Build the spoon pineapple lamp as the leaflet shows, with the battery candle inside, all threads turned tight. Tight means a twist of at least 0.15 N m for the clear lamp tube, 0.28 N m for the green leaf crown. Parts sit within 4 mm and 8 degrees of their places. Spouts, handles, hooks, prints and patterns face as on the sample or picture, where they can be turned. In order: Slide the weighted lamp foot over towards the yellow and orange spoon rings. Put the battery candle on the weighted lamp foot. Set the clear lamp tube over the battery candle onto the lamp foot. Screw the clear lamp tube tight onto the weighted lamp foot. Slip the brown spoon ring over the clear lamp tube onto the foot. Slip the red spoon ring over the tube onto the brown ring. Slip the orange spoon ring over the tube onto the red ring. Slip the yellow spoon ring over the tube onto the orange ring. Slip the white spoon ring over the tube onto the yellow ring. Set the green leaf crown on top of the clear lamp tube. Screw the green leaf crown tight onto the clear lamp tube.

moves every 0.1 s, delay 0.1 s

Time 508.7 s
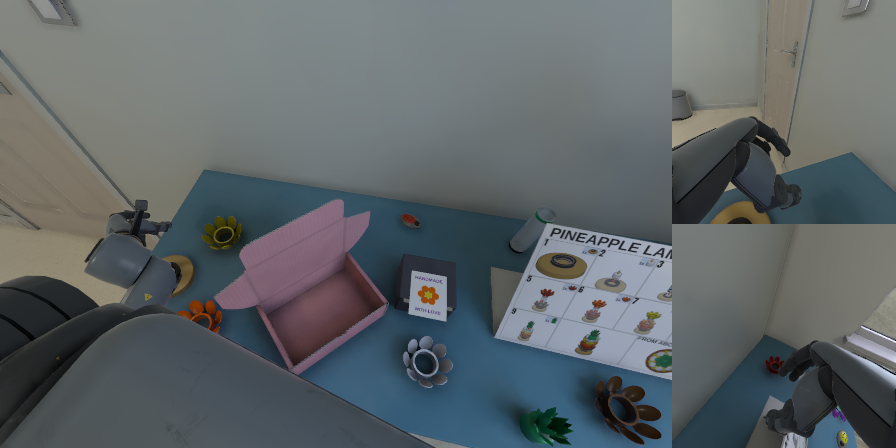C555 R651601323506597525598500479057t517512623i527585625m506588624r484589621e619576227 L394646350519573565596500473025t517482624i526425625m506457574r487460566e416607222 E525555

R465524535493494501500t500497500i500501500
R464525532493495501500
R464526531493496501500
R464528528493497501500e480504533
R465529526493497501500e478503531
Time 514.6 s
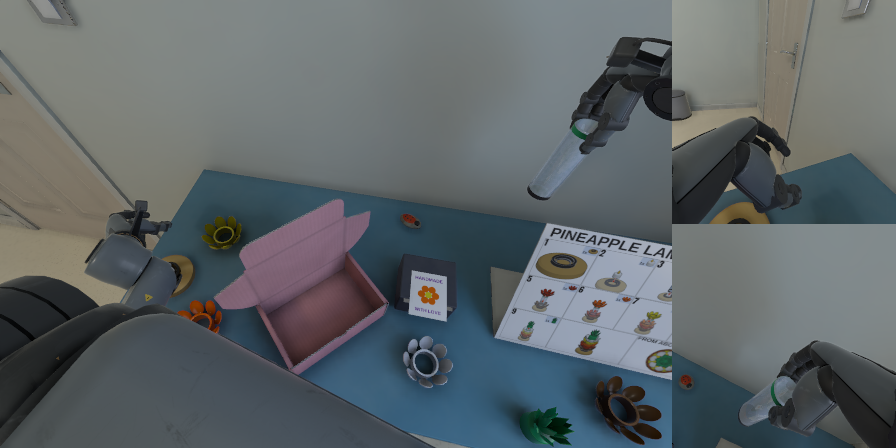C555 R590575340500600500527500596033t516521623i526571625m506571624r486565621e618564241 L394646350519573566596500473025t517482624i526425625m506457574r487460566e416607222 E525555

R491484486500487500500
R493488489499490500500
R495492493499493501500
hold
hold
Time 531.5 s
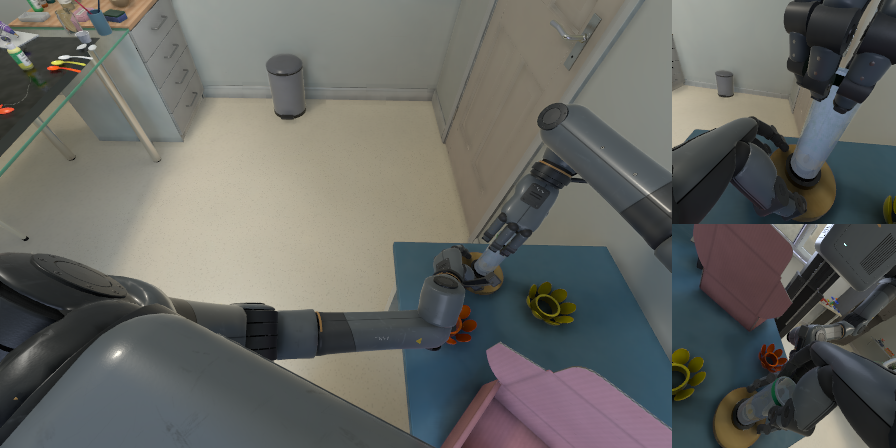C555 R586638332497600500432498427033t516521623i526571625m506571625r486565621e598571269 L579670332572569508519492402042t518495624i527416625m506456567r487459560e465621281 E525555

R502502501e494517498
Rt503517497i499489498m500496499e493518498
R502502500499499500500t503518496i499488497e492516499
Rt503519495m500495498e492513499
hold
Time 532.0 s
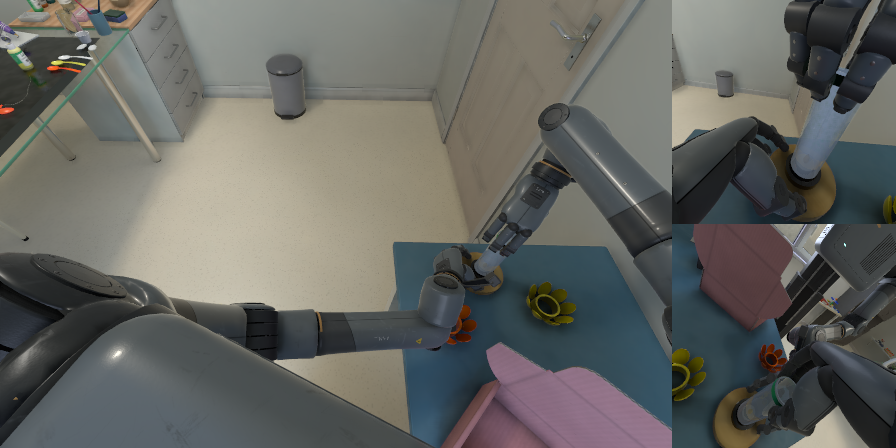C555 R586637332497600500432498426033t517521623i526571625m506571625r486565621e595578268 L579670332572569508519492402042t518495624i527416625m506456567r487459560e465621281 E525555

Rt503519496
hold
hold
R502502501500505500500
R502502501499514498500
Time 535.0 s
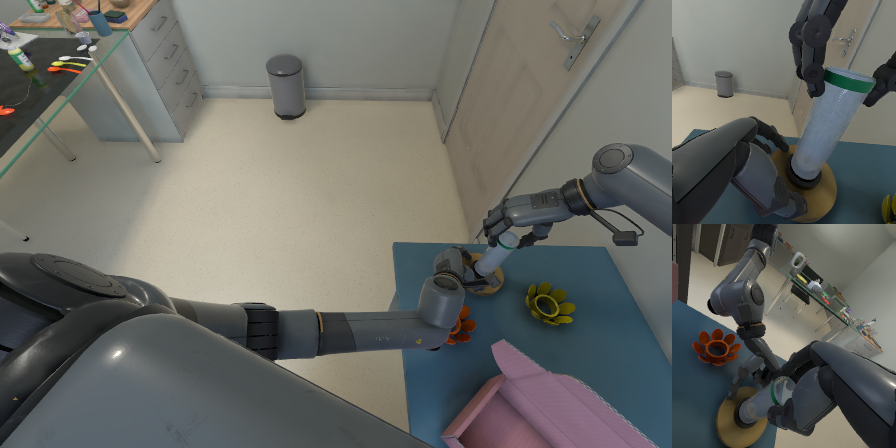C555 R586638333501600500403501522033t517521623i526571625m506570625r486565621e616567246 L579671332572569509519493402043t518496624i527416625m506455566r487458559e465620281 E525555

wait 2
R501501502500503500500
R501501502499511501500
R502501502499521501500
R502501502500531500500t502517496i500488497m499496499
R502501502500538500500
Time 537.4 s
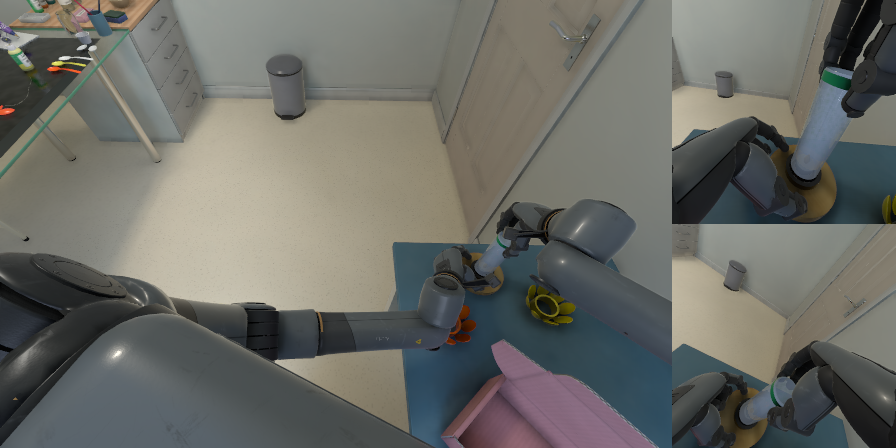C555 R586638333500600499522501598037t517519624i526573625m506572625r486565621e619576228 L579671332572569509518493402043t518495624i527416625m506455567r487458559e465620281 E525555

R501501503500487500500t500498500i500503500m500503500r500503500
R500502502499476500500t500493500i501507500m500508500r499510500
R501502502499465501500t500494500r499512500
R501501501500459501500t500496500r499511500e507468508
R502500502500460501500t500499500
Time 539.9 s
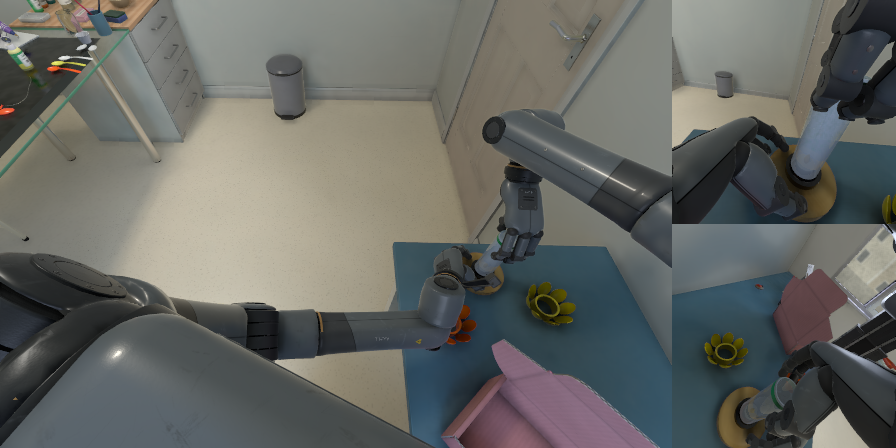C555 R587638332500600500495500400052t517512624i527580625m506581625r484580621e593565275 L579671332572569509518493402043t518495624i527416625m506455567r487458559e465620281 E525555

Rt500506500i500495500m500495500r500495500
Rt500512500i499489500m500489500r501489500
Rt500513500i499488500m500488500r501488500
Rt500511500i499488500m500488500r501489500
Rt501503499i500499499m500501499r500497500
Rt501511497i500496498m500500498
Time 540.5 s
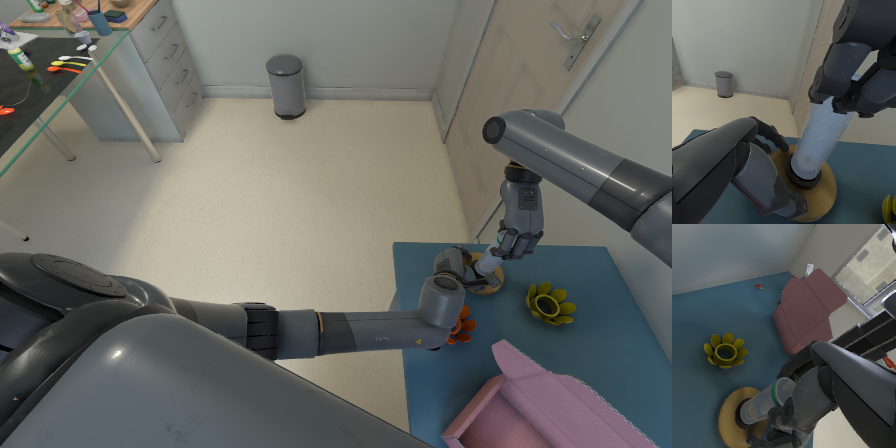C555 R587638332500600500495500400035t516520624i526571625m506571626r486568621e593565275 L579671332572569509518493402043t518495624i527416625m506455567r487458559e465620281 E525555

Rt502519495i499492497m500498497
Rm500496499
Rt501519496i499488498m500493499r500498500
hold
R501501501499501500500
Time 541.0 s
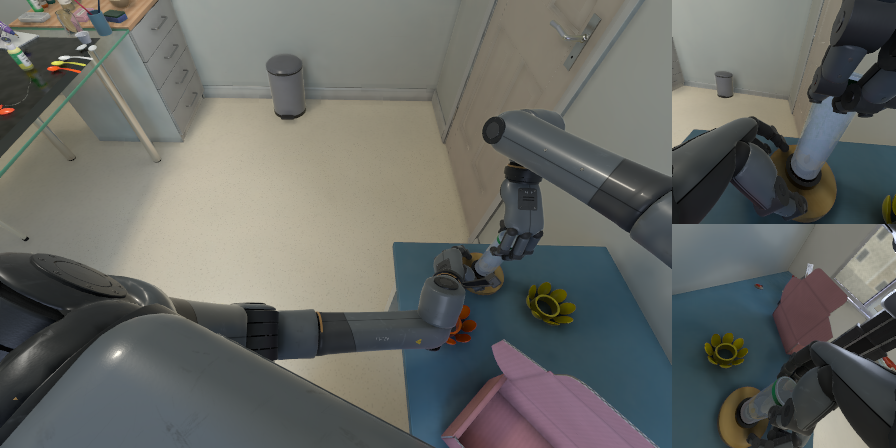C555 R587638332500600500495500400034t517521623i526572624m506572625r486568621e593565275 L579671332572569509518493402043t518495624i527416625m506455567r487458559e465620281 E525555

R501502502499509500500
R501502502500519500500
R501502502500531500500
R501502502500540500500
R501502502500546500500t504519495
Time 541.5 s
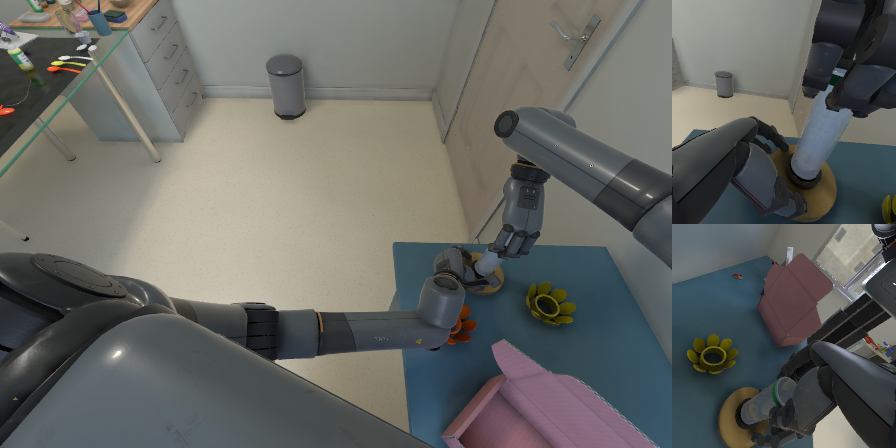C555 R587638332501600500468500405033t515521623i526571625m506572625r486566621e593566274 L579671332572569509518493402043t518495624i527416625m506455567r487458559e465620281 E525555

R501502501500548500500
R501502501500549500500
R501502502500549500500
R501502502500549500500
R501502502500549500500
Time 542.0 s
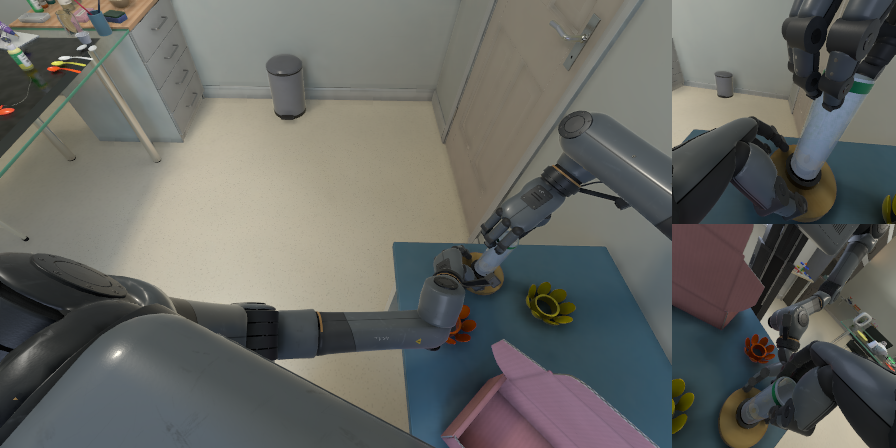C555 R586638332502600499407501464033t516521623i526571625m506572625r486566621e606569261 L579671332572569509518493402043t518495624i527416625m506455567r487458559e465620281 E525555

R501502502500549500500
R502502502500549500500
R502502502500547500500
R502502502500543500500
R501502502500535500500
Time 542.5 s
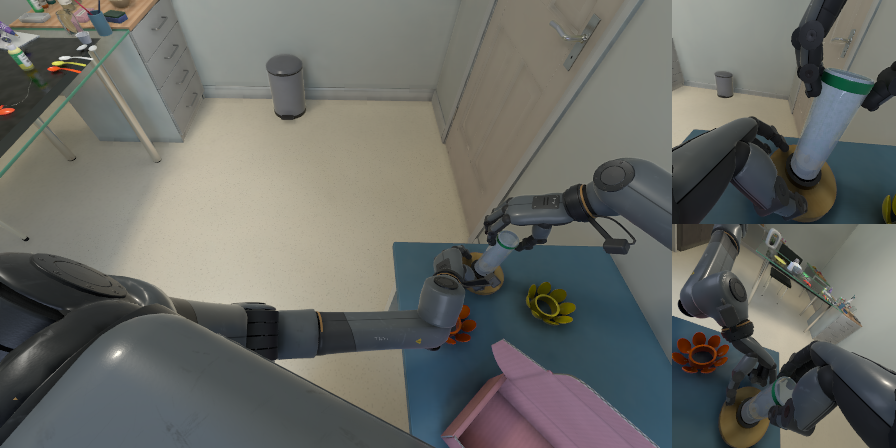C555 R586639332501600497414503550033t517522623i526571625m506572625r486566621e619568239 L579671332572569509518493402043t518495624i527416625m506455567r487458559e465620281 E525555

R501502502501524500500
R501502502500513500500
hold
hold
R502502502500500500500
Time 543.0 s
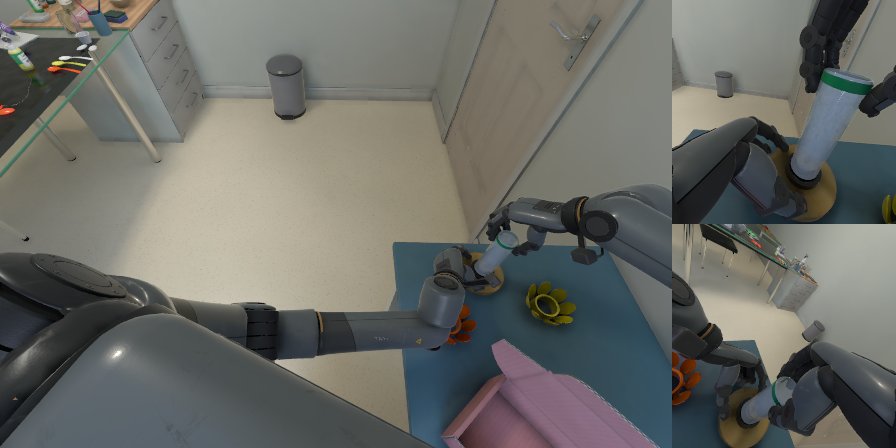C555 R586639332500600498439502580033t517522623i526571625m506572625r486566621e621566232 L579671332572569509518493402043t518495624i527416625m506455567r487458559e465620281 E525555

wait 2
R501501502500500500500t502514498i499491498m500495499
R501500502t501505499i500497499m500498499
Rt500499500i500501500m500501500r500501500
R501500502500499500500t500499500i500501500r500502500
R501500502500491500500t500499500i500502500m500502500r500503500
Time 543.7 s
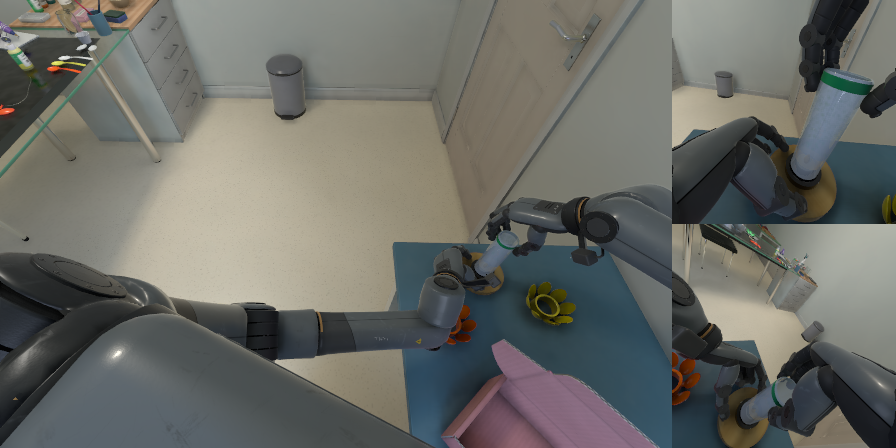C555 R586639332500600498439501579036t516520623i526573625m506573625r486566621e621566232 L579671332572569509518493402043t518495624i527416625m506455567r487458559e465620281 E525555

R501500502500480500500t500498500i500502500m500503500r500503500
R501501502500469500500t500495500i501506500m500506500r499507500
R501501502500460501500t500493500i501507500m500507500r499512500
R500502502499454501500t500495500m500505500
R500501502499452500500i500502500
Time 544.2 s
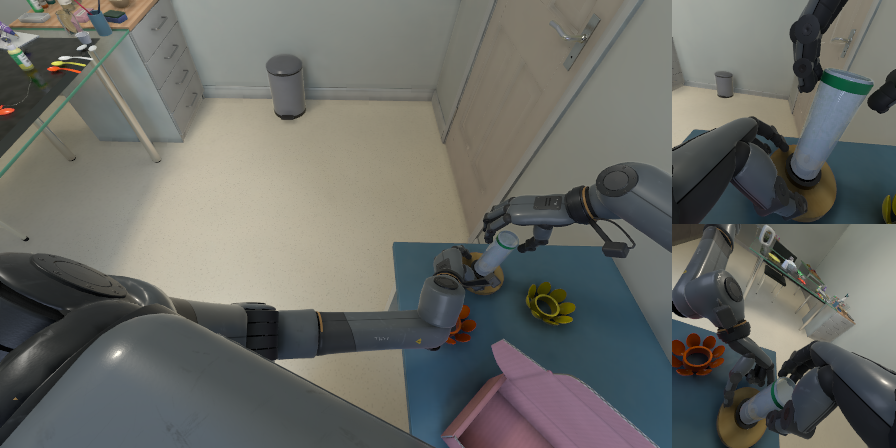C555 R586638332500600499408500539049t517514624i527580625m506580625r485577621e618568239 L579671332572569509518493402043t518495624i527416625m506455567r487458559e465620281 E525555

R501502501499451500500e476501544
R501502501499450500500
R501501501500450499500
R502502501500451499500
R502502501499450499500e469493533
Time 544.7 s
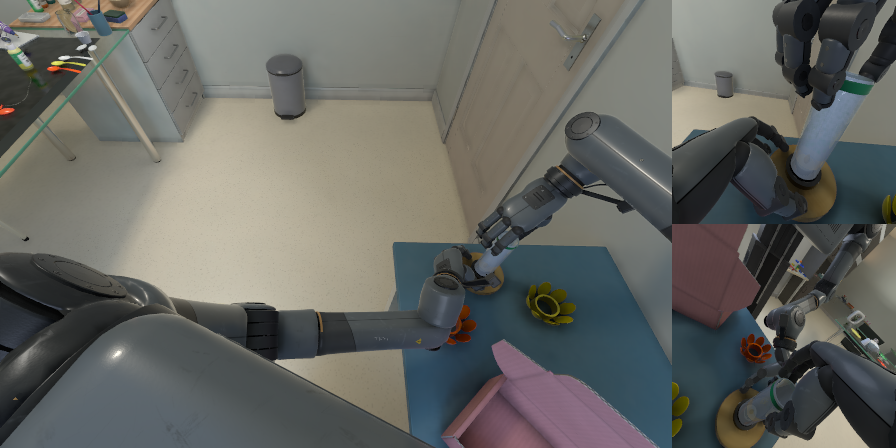C555 R586638332500600500413500451052t516513623i527581625m506581625r484581621e606570261 L579671332572569509518493402043t518495624i527416625m506455567r487458559e465620281 E525555

R502502502499451499500
R502501502500453499500
R502502502500456499500e486490514
R503502502500465498500
R503503502500475498500
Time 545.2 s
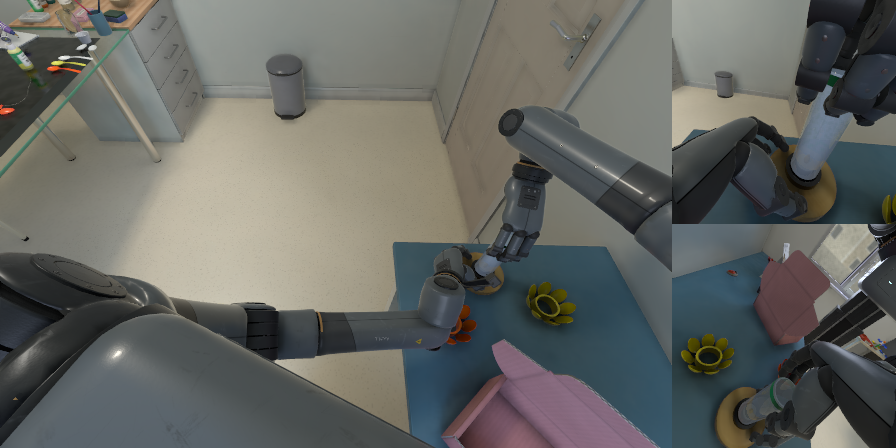C555 R587638332500600500479500402052t516513623i527581625m506581625r484581621e594567274 L579670332572569509518493402043t518495624i527416625m506455567r487458559e465620281 E525555

R501503501500487499500
R501502501500496500500
hold
hold
Rt500504500i500497500m500496500r500497500
Rt500510500i499491500m500491500r501491500
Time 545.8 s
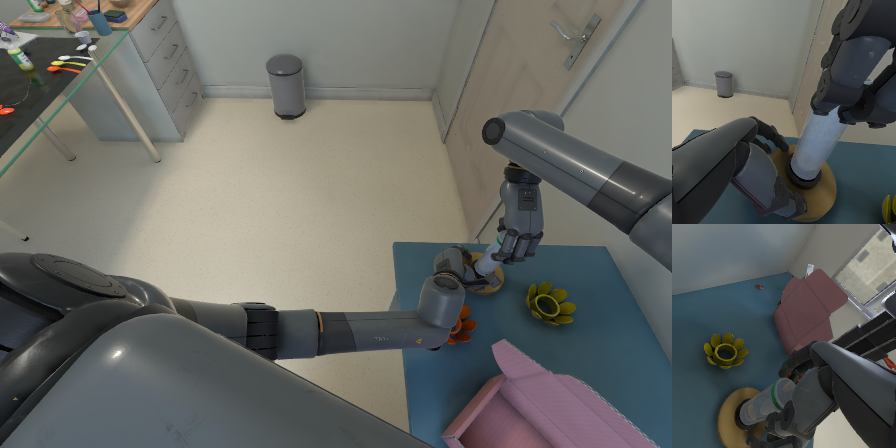C555 R587638332500600500495500400052t516513623i527581625m506581625r484581621e593566275 L579670332572569509518493402043t518495624i527416625m506455567r487458559e465620281 E525555

Rt500513500i499488499m500487499r501488500
Rt500511500i499487499m500487499r501487500
Rt501501500i500500499m500501500r500497500
Rt501509498i500499499m500502499
Rt502517496i500495498m500500498
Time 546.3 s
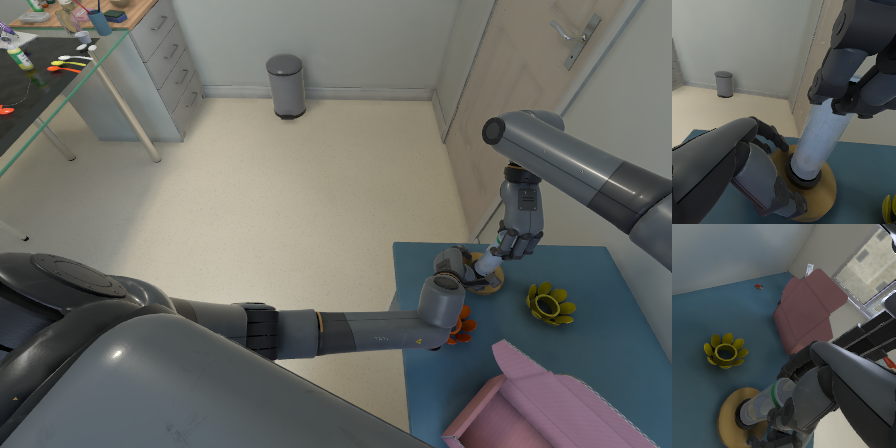C555 R587638332501600500495500400036t516518624i526571625m506571625r486567621e593565274 L579670332572569509518493402043t518495624i527416625m506455567r487458559e465620281 E525555

Rt502519495i499492498m500497498
Rt502520495i499489498m500493498r500499499
Rm500493499r500497499
R501501501499501500500t501519496m500494499r500497500
R501501501499509500500
R501501500500520500500
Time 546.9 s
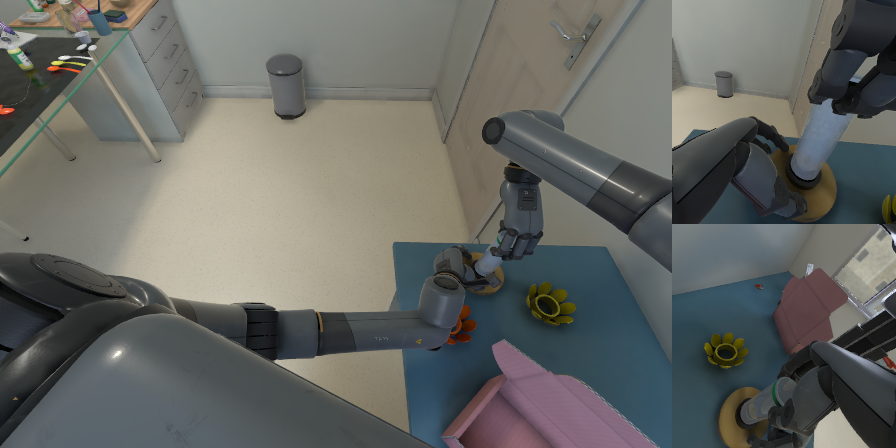C555 R587638332501600500493500400034t516521623i526571624m506572624r486567621e592566275 L579670332572569509518493402043t518495624i527416625m506455567r487458559e465620281 E525555

R501502500500532500500
R501502500500540500500
R500502500500546500500
R500502500500549501500
R501502501500549501500
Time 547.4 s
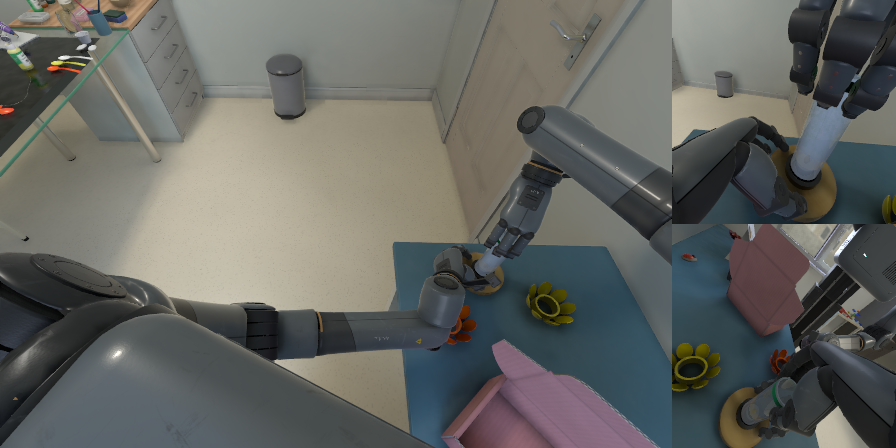C555 R587638332502600500439501421034t515521623i526571624m506572624r486566621e598568270 L579670332572569508518493402043t518495624i527416625m506455567r487458559e465620281 E525555

R501502501500550501500t504520496
R500502501500550501500
R501502501500550501500
R501502501499550500500
R501502501499549500500
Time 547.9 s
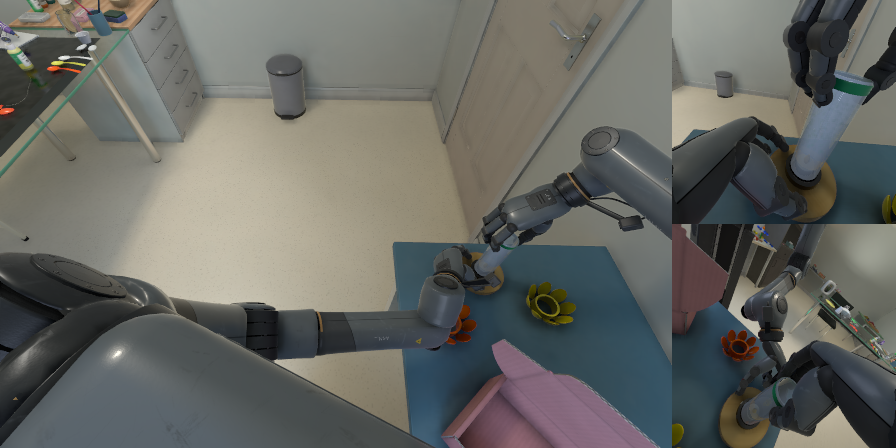C555 R586639332501600499400501500034t515521623i526571624m506572624r486566621e612571251 L579670332572569508518493402043t518495624i527416625m506455567r487458559e465620281 E525555

R501502501500548500500
R501502501501544500500
R501502501501534501500
R501502501500525501500t505518496m500493498
R501502501500514500500
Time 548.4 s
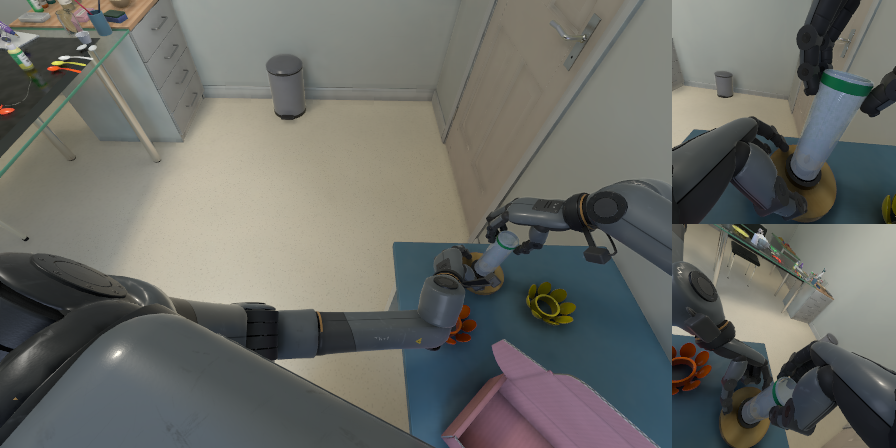C555 R586639332500600498430502572034t515522623i526572624m506573624r486566621e620569233 L579670332572569508518493402043t518495624i527416625m506455567r487458559e465620281 E525555

R501501501500505500500
hold
hold
R501501501501500500500t501509498i500494499m500496499
R501500501t499500500i500499500m500499500
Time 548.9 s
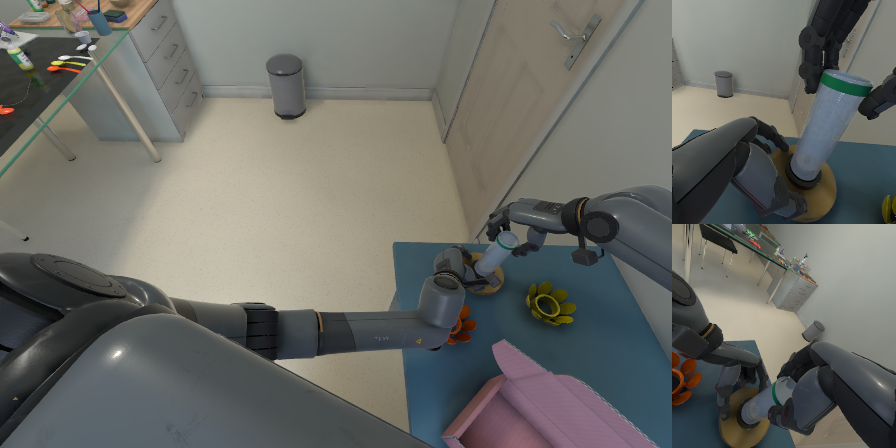C555 R586639332500600498440502580034t517522623i526572624m506573624r486566621e621568231 L579670332572569508518493402043t518495624i527416625m506455567r487458559e465620281 E525555

Rt500499500i500501500m500501500r500501500
R502500502500498500500t500499500i500501500m500502500r500502500
R502500503500490500500t501498500i500502500m500502500r500503500
R502501503500481500500t500497500i500502500m500503500r500504500
R501501502500470500500t500493500i501507500m500506500r499511500
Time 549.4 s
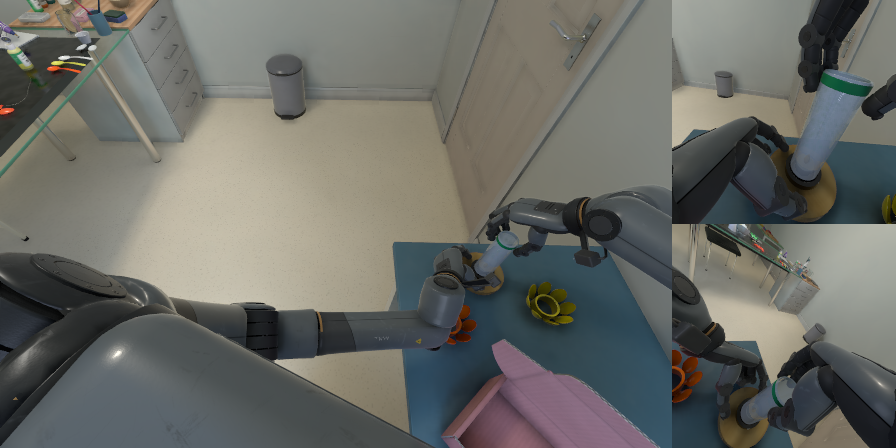C555 R586638332500600499435501576039t516519624i526574625m506575625r486568621e621568232 L579670332572569508518493402043t518495624i527416625m506455567r487458559e465620281 E525555

R500501502500460500500r499512500
R500501502500454501500i500504500
R501501502499451501500
R501501502499450500500r500501500e476498546
R501501502500450499500
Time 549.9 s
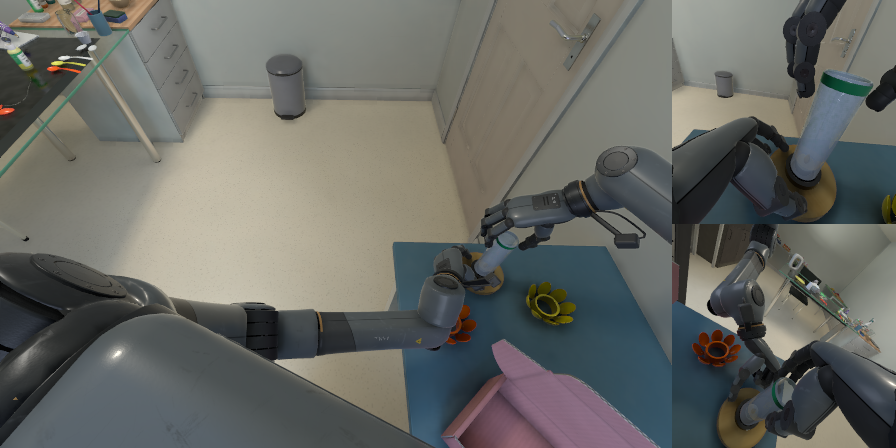C555 R586638332500600500401500514051t516513624i527581625m506581625r484581621e614572247 L579670332572569508518493402043t518495624i527416625m506455567r487458559e465620281 E525555

R501502501500450499500
R501502501499451499500
R502502502499450499500
R502502502499451499500e471493528
R502501502500453499500e479490521
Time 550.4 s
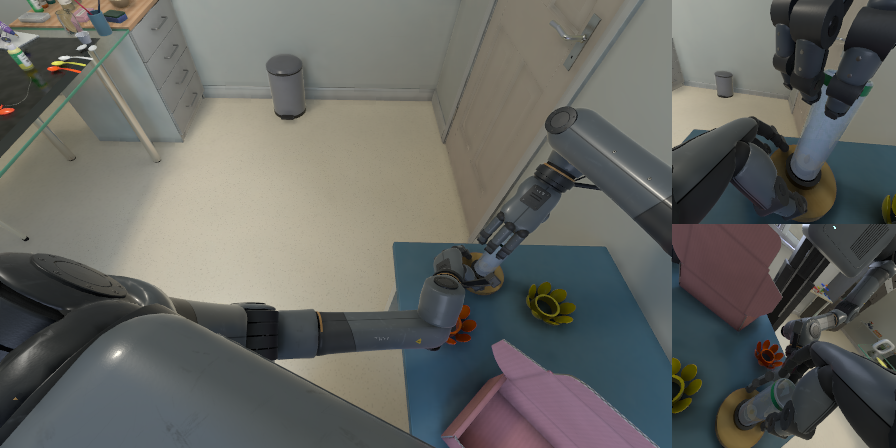C555 R586638332499600500429499430052t516512624i527581625m506581625r484581621e599570268 L579670332572569508518493402043t518495624i527416625m506455567r487458559e465620281 E525555

R503501502500457498500e487487514
R502502501500465499500
R502503502500475499500e497489506
R502503502500487500500
hold
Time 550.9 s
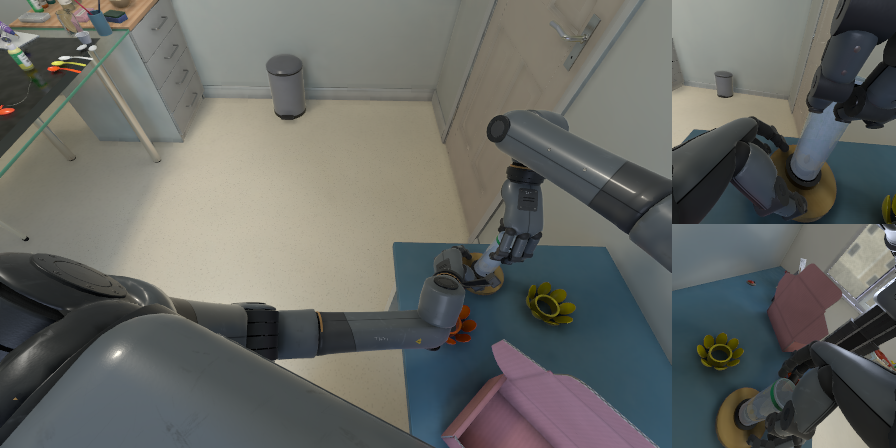C555 R587639332500600500492500400052t516512624i527581625m506581625r484581621e593565275 L579671332572569508518493402043t518495624i527416625m506455567r487458559e465620281 E525555

hold
hold
R501502502499500499500t500506500i499494500m500494500r501494500
Rt500512500i499489500m500489500r501489500
R501502502500500500500t500512500i499488500m500488500r501488500
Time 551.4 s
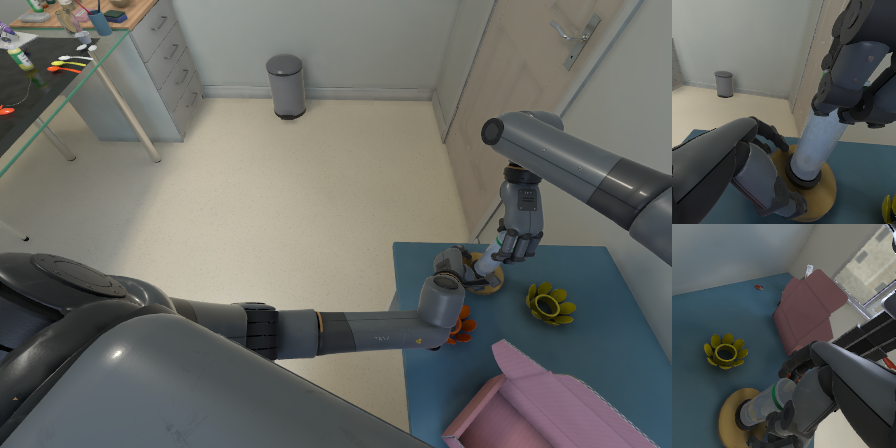C555 R587639332501600499495499400046t516515624i526578625m506578625r485578621e592564275 L579670332572569508518493402043t518495624i527416625m506455567r487458559e465620281 E525555

Rt500507500i499489500m500488500r501489500
Rt501503499i500499499m500501499r500497500
Rt502512497i500497498m500501498
R501502502t503520495i500494497m500499497
Ri499492498m500497499
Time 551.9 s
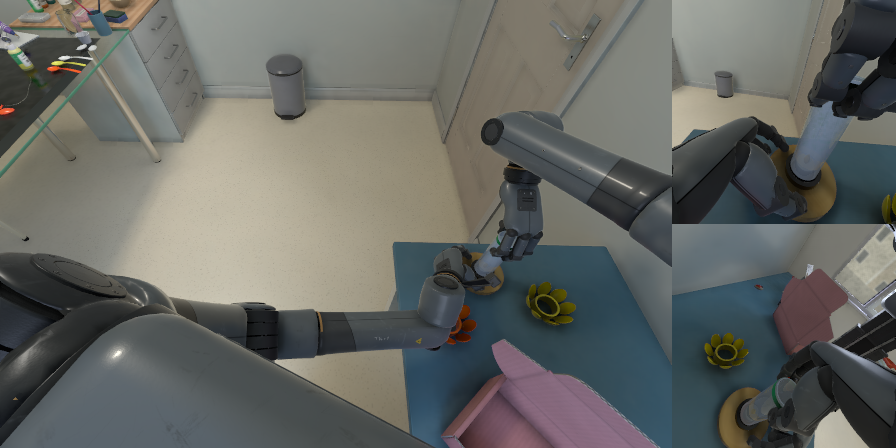C555 R587639332501600500495500400034t516521623i526571624m506572624r486568621e592564275 L579670332572569508518493402043t518495624i527416625m506455567r487458559e465620281 E525555

Rt502519496i499489498m500493499r500498500
hold
R501501500500502500500
R501501500500509500500
R501501500499519500500
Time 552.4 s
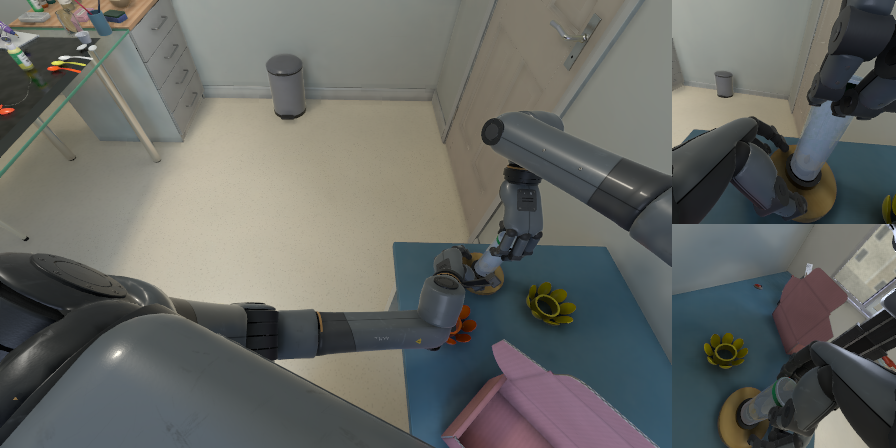C555 R587639332501600500493500400034t516521623i526570624m506571624r486566621e593564275 L579670332572569508518493402043t518495624i527416625m506455567r487458559e465620281 E525555

R501501500499531500500
R501501499500541500500
R501501499500547501500
R501502499500549501500
R501502499500549501500
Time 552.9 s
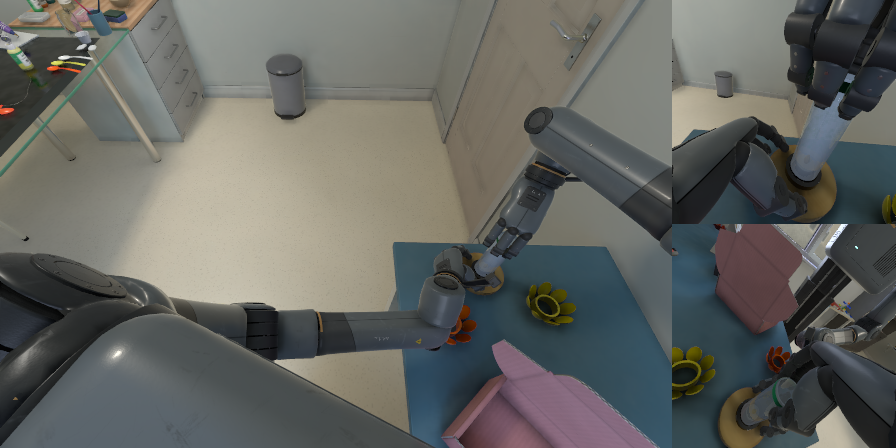C555 R587639332501600500432500426034t515520623i526570624m506571624r486566621e598566271 L579670332572569508518493402043t518495624i527416625m506455567r487458559e465620281 E525555

R501501499500551500500
R500501500500552501500
R500502500500552501500
R501502501500552501500
R501501501500551501500
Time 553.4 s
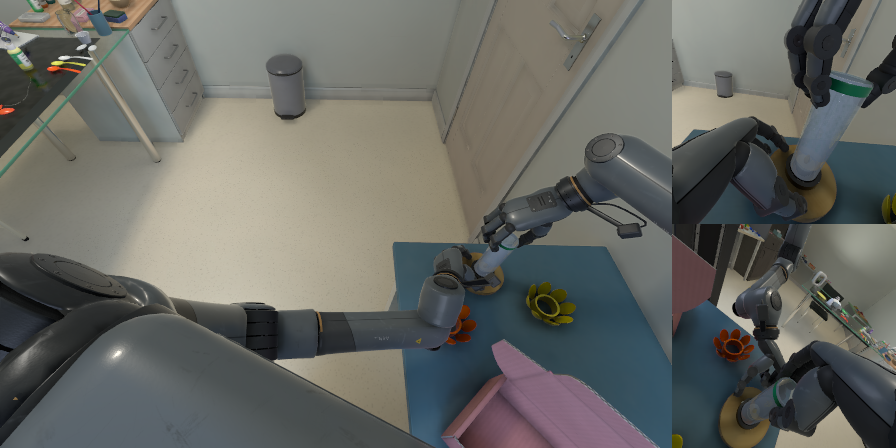C555 R586639331502600499401502510034t515521623i526570624m506572625r486566621e613568251 L579670332572569508518493402043t518495624i527416625m506455567r487458559e465621281 E525555

R501502501500548501500
R501502500500544501500t505519496
R501501501501535501500
R500501501501525501500
R500501501500513501500
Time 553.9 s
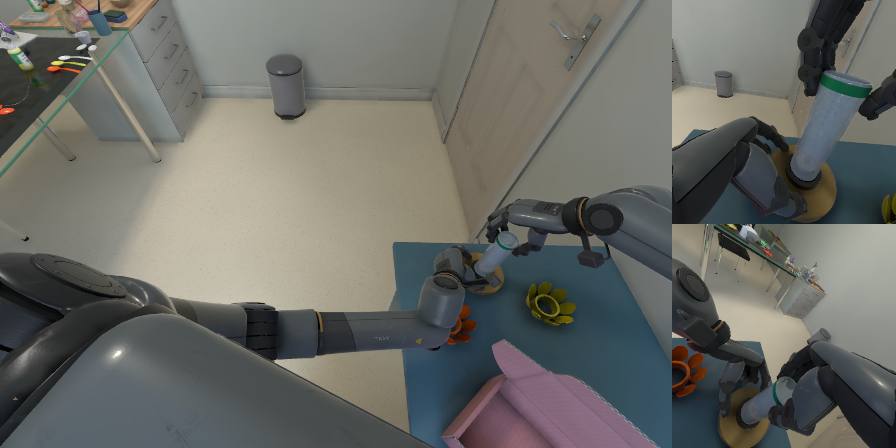C555 R586639332500600499435501576033t516522623i526571625m506572625r486566621e621564233 L579670332572569508518493402043t518495624i527416625m506455567r487458559e465620281 E525555

hold
R500501501500501500500
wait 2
Rt502514497i499491498m500495498
R500499501t501505499i500497499m500498499
Rt500499500i500501500m500501500r500501500
R500499502500499501500i500501500m500501500r500502500
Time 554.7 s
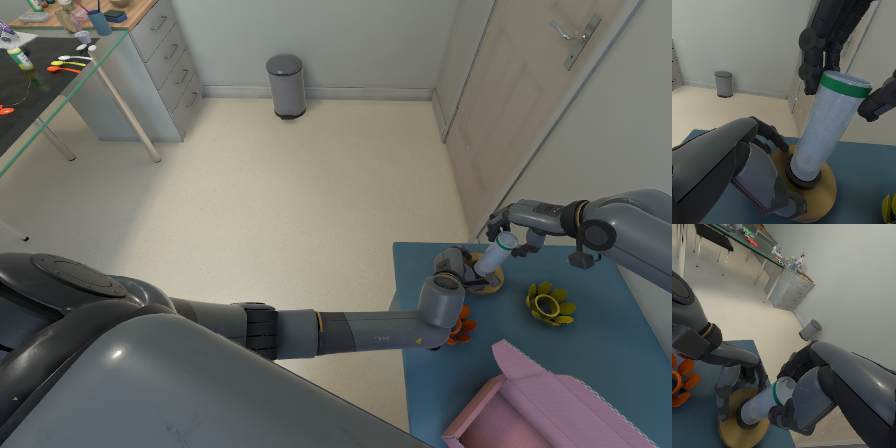C555 R586639331500600499441501581035t516521623i526572625m506573625r486566621e622564231 L579670332572569508518493402043t518495624i527416625m506455567r487458559e465620281 E525555

R500499503500491501500t500498500i500501500m500502500r500503500
R500500503499480500500t500498500i500502500m500502500r500503500
R501501503499469499500t501494500i500505500m500505500r499507500
R501501503500460500500t501493500i501507500m500506500r499512500
R501501502500454501500t500495500
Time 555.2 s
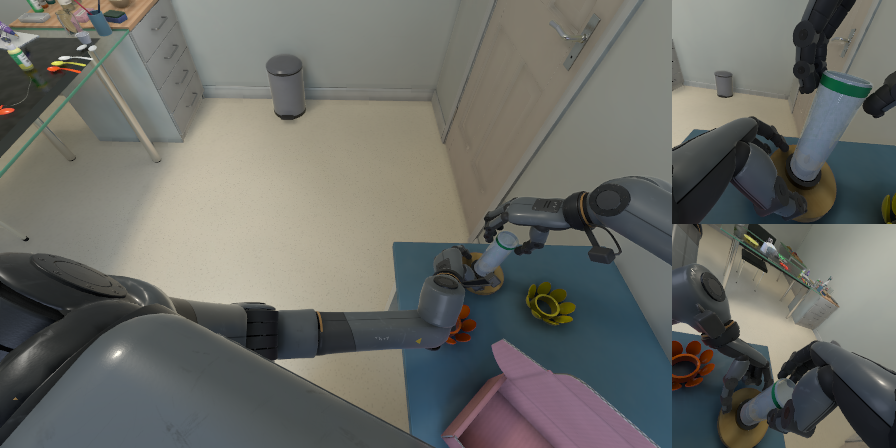C555 R586639332500600499413501549047t517515624i526578625m506579625r485575621e619566239 L579670332572569508518493402043t518495624i527416625m506455567r487458559e465620281 E525555

R501501501499452500500t500498500
R501502501499451500500e476503544
R501502502500450500500
R501502502500450500500
R502502501499450499500
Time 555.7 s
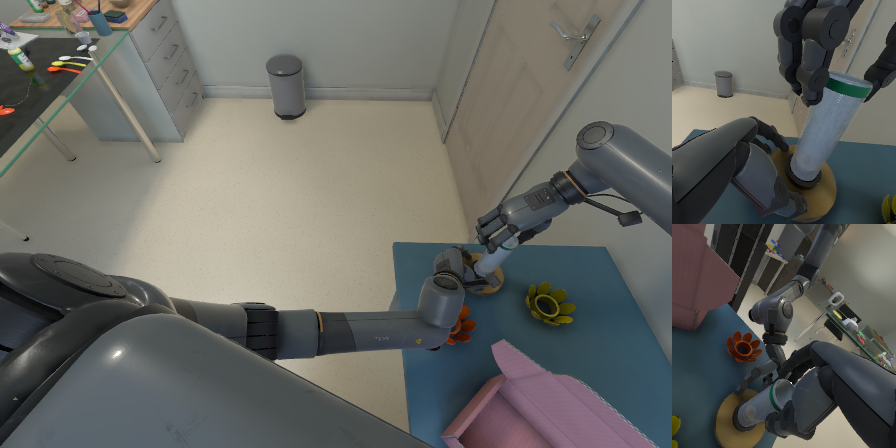C555 R585639332499600500404499471052t517513624i527581625m506581625r484581621e610569256 L579671332572569508518493402043t518495624i527416625m506455567r487458559e465620281 E525555

R502502501499450498500e468495535
R502502501500451498500
R503501501500453499500
R503502502499457499500e483496514
R502502502499465499500e489490512
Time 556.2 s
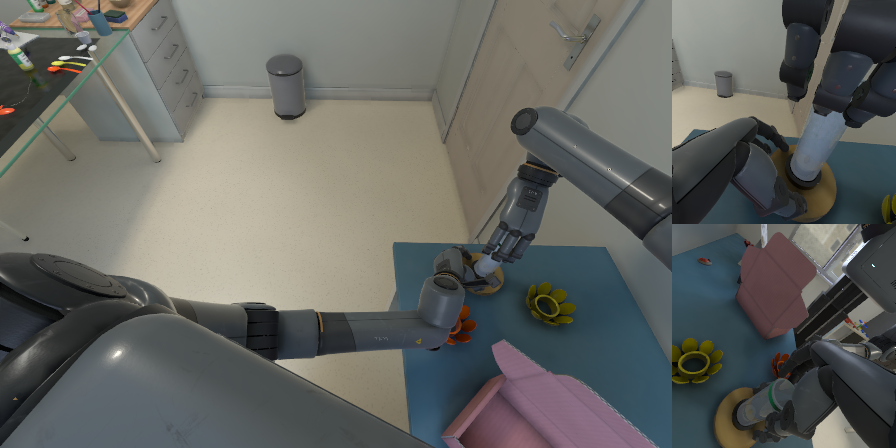C555 R586638332499600500462500407052t517513624i527581625m506581625r484581621e595568272 L579671332572569508518493402043t518495624i527416625m506455567r487458559e465620281 E525555

R502503502500475499500
R503503502500487499500
hold
hold
hold
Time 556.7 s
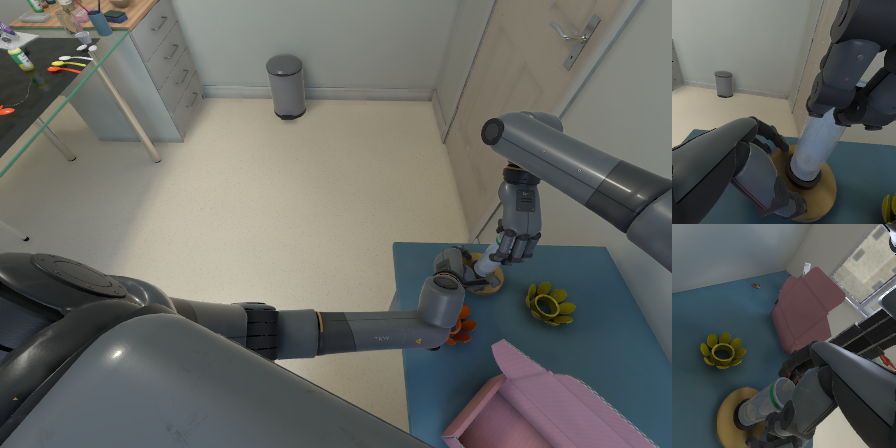C555 R586639332500600499493499400052t517513624i527581625m506581625r484581621e592565275 L579671332572569508518493402043t518495624i527416625m506455567r487458559e465620281 E525555

Rt500504500i500497500m500497500r500497500
Rt500510500i499492500m500491500r501491500
Rt500513500i499488500m500488500r501488500
Rt500511500i499488500m500488500r501487500
Rt500501500i500501500m500501500r500496500
R501502501500500500500t501508498i500499499m500502499
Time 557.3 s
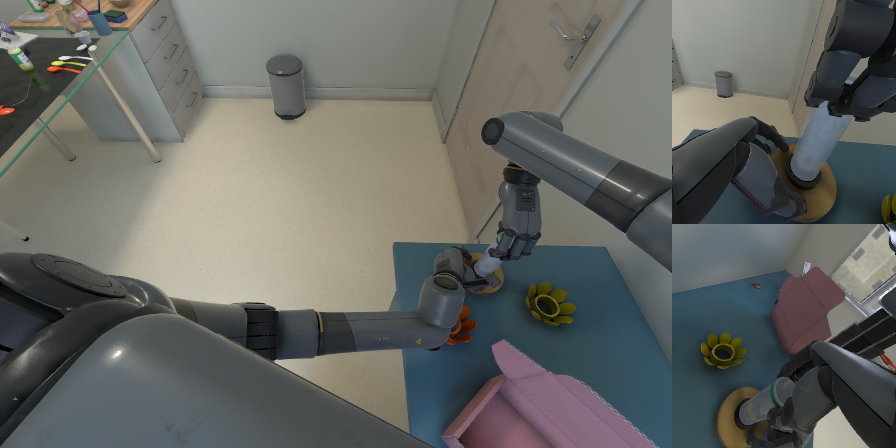C555 R586639332501600499492499400035t516519624i526571625m506570625r486567621e592565275 L579671332572569508518493402043t518495624i527416625m506455567r487458559e465620281 E525555

Rt502516496i500494498m500500498
Rt502519495i499491497m500496498
Ri499491498
Rt502519496i499489498m500494499r500497500
R501501500500501500500
R500501501500509500500
